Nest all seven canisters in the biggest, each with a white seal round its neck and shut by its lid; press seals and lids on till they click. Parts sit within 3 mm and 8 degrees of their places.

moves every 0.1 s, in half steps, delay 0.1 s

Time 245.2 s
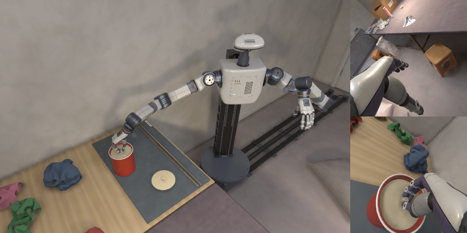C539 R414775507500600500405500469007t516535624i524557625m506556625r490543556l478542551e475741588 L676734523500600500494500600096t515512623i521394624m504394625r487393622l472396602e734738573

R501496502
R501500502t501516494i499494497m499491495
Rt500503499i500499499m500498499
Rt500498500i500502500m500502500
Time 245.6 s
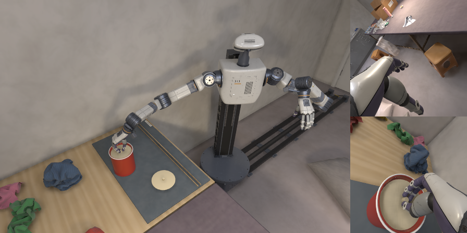C539 R414775507500600500405500469008t516534624i524558625m506556625r490543556l478542551e475742588 L676734523500600500494500600096t515512623i521394624m504394625r487393622l472396602e734738573

Rt500496500i500504500m500504500
Rt500493500i500508500m500510500r500499501l500499501
Rt500492500i500509500m500512500r500497503l500500503
Rt500496500i500506501m500507500r500498506l501498505
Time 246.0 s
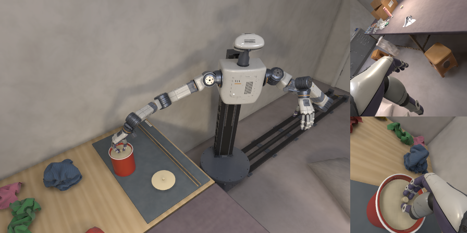C539 R414775507500600500405500469024t515527624i524566625m506566625r490541557l478541552e475741588 L676734523500600500494500600096t515512623i521394624m504394625r487393622l472396602e734738573

Rr500499504l500499503
Rr500500503l501498503
Rr500501504l501499503
R500494500l501499503
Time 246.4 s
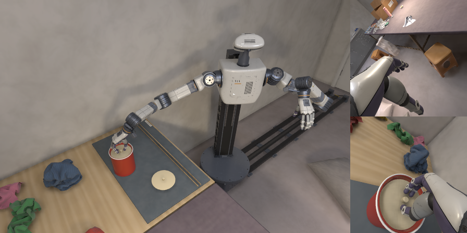C539 R414775507500600500405500469027t515526624i524568626m506568625r490540563l479539557e475741588 L676734523500600500494500600096t515512623i521394624m504394625r487393622l472396602e734738573

R500478500i499500500r500500502
R509460496500496500500r500500502l500500501e493482500
R537450486499492498500e492482503
R564456476499484496500r500500501
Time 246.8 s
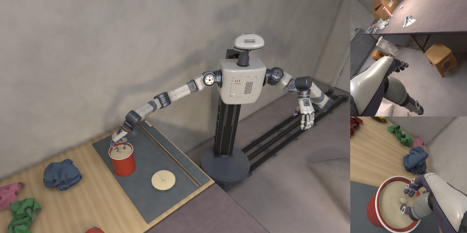C539 R416769506500600500406500467027t515526624i523568626m506568625r490540566l479539559e474739588 L676734523500600500494500600096t515512623i521394624m504394625r487393622l472396602e734738573

R587478467500476493500
R599502463497468490500
R602520461497464490500
R599528463496464491500
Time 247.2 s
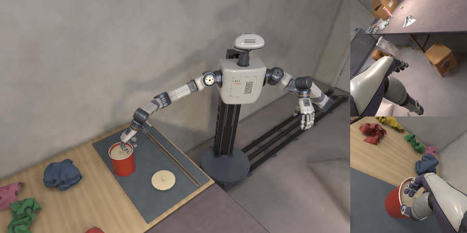C539 R433767500505600499413504451027t515526624i523568626m506568625r490540566l479539559e475741589 L676734523500600500494500600096t515512623i521394624m504394625r487393622l472396602e734738573

R598538462497466492500
R598546465497470495500
R593554465497476500500
R589560466498480504500
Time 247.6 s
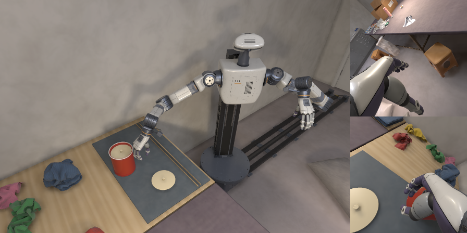C539 R455776491509600498427505431027t515526624i523568626m506568625r490540566l479539559e479750588 L676734523500600500494500600096t515512623i521394624m504394625r487393622l472396602e734738573

R587568467499484506500
R584572469500488507500
R576580472500494507500
R564584476500498507500
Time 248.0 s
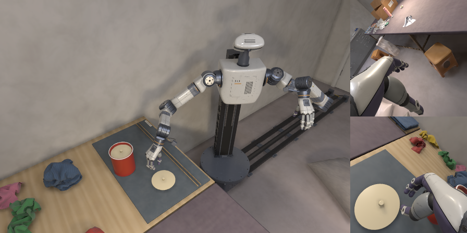C539 R472791485504600499434502425027t515526624i523568626m506568625r490540566l479539559e485758585 L676734523500600500494500600096t515512623i521394624m504394625r487393622l472396602e734738573

R549586482500500507500
R529576489
R514560495501500502500e514516500
R503540498
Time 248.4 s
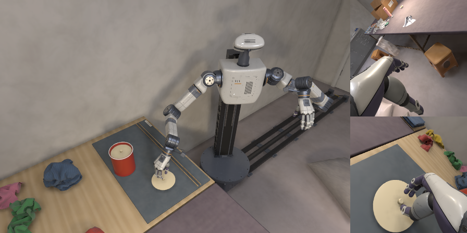C539 R479806482501600500434500425027t515526624i523568626m506568625r490540566l479539559e491765584 L676734523500600500494500600096t515512623i521394624m504394625r487393622l472396602e734738573

R500518500
hold
hold
hold
hold
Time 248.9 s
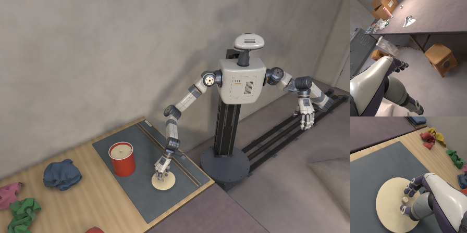C539 R479808482501600500434500425027t515526624i523568626m506568625r490540566l479539559e491765584 L676734523500600500494500600096t515512623i521394624m504394625r487393622l472396602e734738573

hold
R497510500t500504500i500494500m500495500
R494518499500500503500
R496516498i500494500m500495500
Rt499503501i500494500m500495500
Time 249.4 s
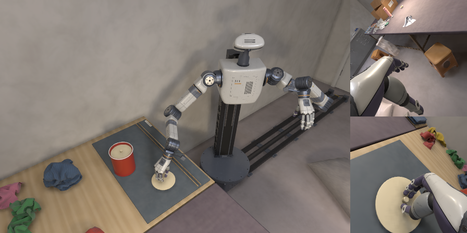C539 R478811482500600500434500425018t516529624i523562626m506563625r490540566l479539559e491766584 L676734523500600500494500600096t515512623i521394624m504394625r487393622l472396602e734738573

Ri500494500m500495500
Rt500504500i500494500m500495500
Rt500506500i500493500m500495500
Rt500502499i500498499m500495499
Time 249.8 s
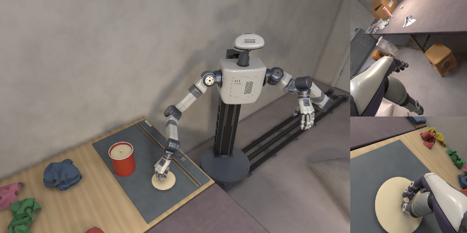C539 R478811482499600500434499425010t515532625i524556627m506557626r490540566l479539559e492766584 L676734523500600500494500600096t515512623i521394624m504394625r487393622l472396602e734738573

Rt501507498i499495498m500497498
Rt502518494i498491496m500494496r500500498l500500498
Rt503527490i497487495m500490495r500500497l501500497
Rt502522492i498489496m500492496r500500497
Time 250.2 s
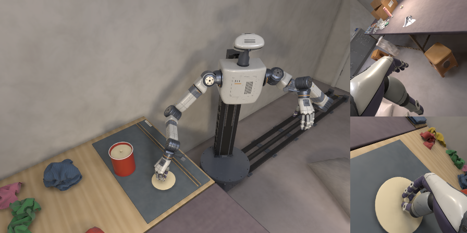C539 R478811482499600500434499425007t515534624i524555626m506556625r490540564l479539558e492766584 L676734523500600500494500600096t515512623i521394624m504394625r487393622l472396602e734738573

Rt502520493m499491496r500500497l501501497
R500490500r500500497
R498472501r500500497l500500498
R491446501502502499500r500500497l500500498
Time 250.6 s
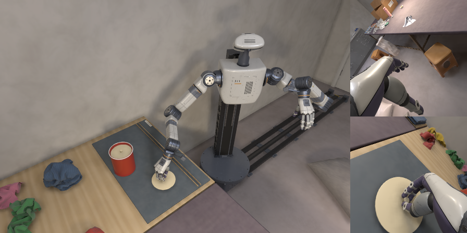C539 R478810482499600500434499425006t515534624i525555626m506556625r490540561l479540555e491766584 L676734523500600500494500600096t515512623i521394624m504394625r487393622l472396602e734738573

R479420505504506499500
R468402511506510498500r500501497l500501498
R456396514508512497500t503521492i496489495m500491495
R447398518509512496500t503524490i496488494m500489494
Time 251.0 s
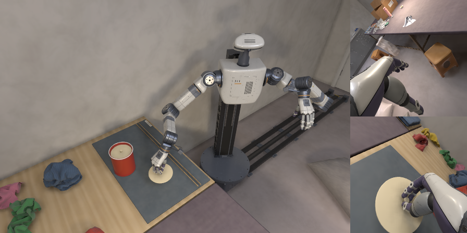C539 R472791484501600503429503429006t515534624i524554626m506556625r490541557l479540552e487759582 L676734523500600500494500600096t515512623i521394624m504394625r487393622l472396602e734738573

R438400520510512497500t504527489i496486494m500488494r499501499l500501499
R433408523507510500500t504528488
R427412525504508499500m499487493r500501499l500501499
R421422530i496484493r500502499
